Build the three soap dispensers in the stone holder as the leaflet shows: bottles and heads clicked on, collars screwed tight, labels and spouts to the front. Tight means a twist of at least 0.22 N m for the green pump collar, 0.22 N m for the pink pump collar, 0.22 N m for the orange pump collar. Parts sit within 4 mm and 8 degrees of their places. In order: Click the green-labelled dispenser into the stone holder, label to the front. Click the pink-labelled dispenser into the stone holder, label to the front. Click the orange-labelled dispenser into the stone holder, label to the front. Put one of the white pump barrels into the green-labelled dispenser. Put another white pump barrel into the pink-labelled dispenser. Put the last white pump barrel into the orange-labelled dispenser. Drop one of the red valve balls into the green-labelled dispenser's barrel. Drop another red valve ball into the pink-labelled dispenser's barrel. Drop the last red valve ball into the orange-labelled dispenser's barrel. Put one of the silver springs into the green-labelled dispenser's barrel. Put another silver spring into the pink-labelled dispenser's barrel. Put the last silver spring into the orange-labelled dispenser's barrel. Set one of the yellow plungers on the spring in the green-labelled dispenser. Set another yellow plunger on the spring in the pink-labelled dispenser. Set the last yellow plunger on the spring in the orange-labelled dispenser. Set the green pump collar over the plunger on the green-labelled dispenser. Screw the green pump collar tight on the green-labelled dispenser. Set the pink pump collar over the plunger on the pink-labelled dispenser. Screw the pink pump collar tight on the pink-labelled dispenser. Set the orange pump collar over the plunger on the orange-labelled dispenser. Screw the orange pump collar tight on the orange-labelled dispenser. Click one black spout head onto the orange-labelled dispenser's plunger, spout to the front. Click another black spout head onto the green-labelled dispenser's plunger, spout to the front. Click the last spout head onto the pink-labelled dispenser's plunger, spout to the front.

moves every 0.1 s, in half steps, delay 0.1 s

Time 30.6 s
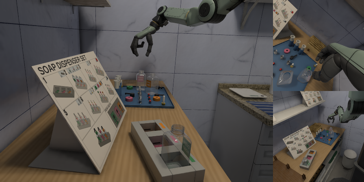C517 R509525549500600499401500488042t520525648i531587650m508586650r486548580e581468483

R500530506
hold
hold
hold
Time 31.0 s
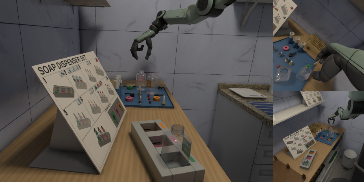C517 R509530551499600500401499487042t520525648i531587650m508586650r486548580e581463486

hold
R500508500e500508500
R500522500e500522500
R500536500e500536500
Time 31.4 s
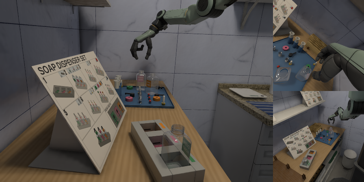C517 R509531551499600500401499487042t520525648i531587650m508586650r486548580e581464486

R500546500e500542500
R500548500e500542500
R500540500e500540500
R500528500e500538500
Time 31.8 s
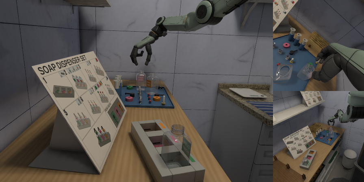C517 R509540551499600500401499487042t520525648i531587650m508586650r486548580e581473486

hold
hold
hold
hold
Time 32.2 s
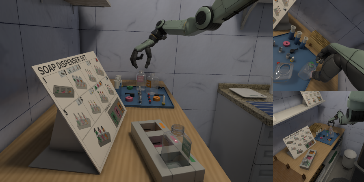C517 R509544551499600500401499487042t520525648i531587650m508586650r486548580e581478486

hold
R502516493
R505530487t500501500i500498500m500499500
R505534490t500504500i500494500m500495500
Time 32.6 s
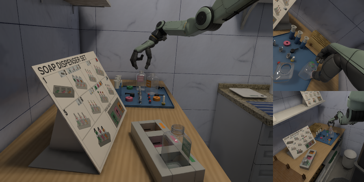C517 R509546550500600500401499487042t520525648i531587650m508586650r486548580e581478486

R502528496t500508500i500491500m500492500
R501518499t500510500i500494500m500496500
Rt500503500i500494500m500495500
Rt500499500i500499500m500496500
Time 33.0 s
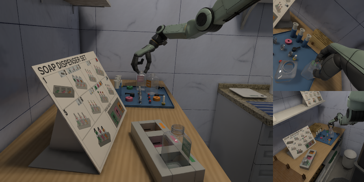C517 R510551550499600500401499487027t520533648i531579650m508580650r486548580e581479485

Rt500501499i499497499m500499499r500500499
Rt501507499i499497499m500499499r500500496
Rt500505499i500498499m500501499
Rm500499500r500500496
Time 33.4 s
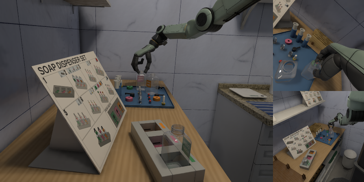C517 R510551549499600500401499487026t520533648i531577650m508578649r486549577e581479485

Ri500496499r500500497
Rm500498500r500500497
R499492499t501504500r500501497e499494499
R500478500r500501497e499480499
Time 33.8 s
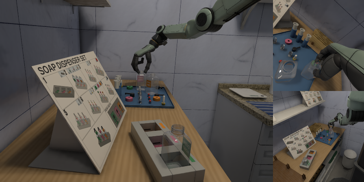C517 R510551549499600500401499487025t519533648i531577650m508578649r486549573e581479485

R500464500t501506499e500466500
R501454499m500498500r500501498e501462499
R501448499t501506499r500501498e500462497
R500454500i499496499m500497499e499460499
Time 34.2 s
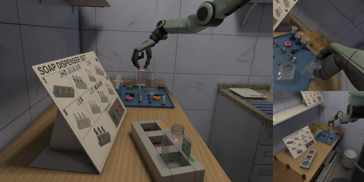C517 R510542549499600500401499487025t520533648i531577650m508578650r486550570e581474485

R500460500t501506499e500460500
R500462500e500460500
R500462500e500460500
R500458500e500460500
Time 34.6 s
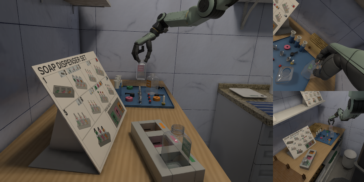C517 R510533549499600500401499487025t520533649i531577650m508577649r486551569e581465484

R500458500e500460500
R500462500e500460500
R499464499e500460500
R499468499e499458501
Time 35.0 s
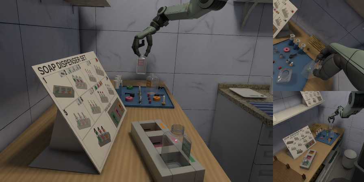C517 R510524549499600500401499487025t520533649i531577650m508577649r486551569e581456484

R500482500e499464501
hold
R501500499
hold
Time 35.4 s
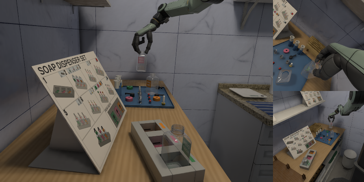C517 R510521549499600500401499487025t520533649i531577650m508577649r486551569e581449485

hold
hold
R500482492500502500500
R501464480500504500500
